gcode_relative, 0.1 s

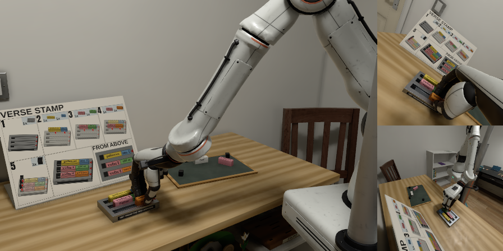R 406 500 45, 19 9 -98, 91 35 21, 12, tips 21 51 176, 34 84 178, 9 85 177, -14 61 80, -31 60 72. Camera -533 620 548, 92 -24 -29, -25 -97 2

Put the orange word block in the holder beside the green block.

G91 G1 X1.9 Y-0.5 Z0.5 A0.0 B0.0 C0.0 S0.0
